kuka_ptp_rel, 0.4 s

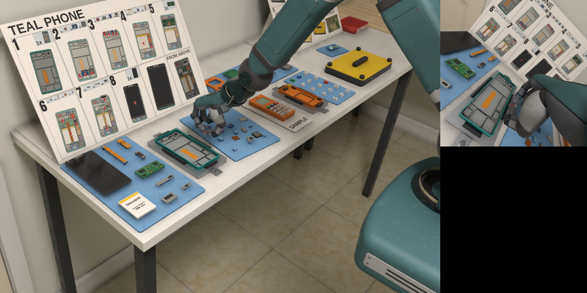R joints 0 37 113 -8 3, 618 14 861, 1 4 -100, 100 -5 1, 1, tips 18 35 106, 19 57 107, 6 45 65. Torso joints 628. Base. Camera -9 740 1507, 51 -64 -58, -75 -66 7

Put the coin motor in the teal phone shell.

PTP_REL {A1 -1.79, A2 -2.09, A3 4.21, A4 -2.06, A5 0.23}
GRIP(0.0)
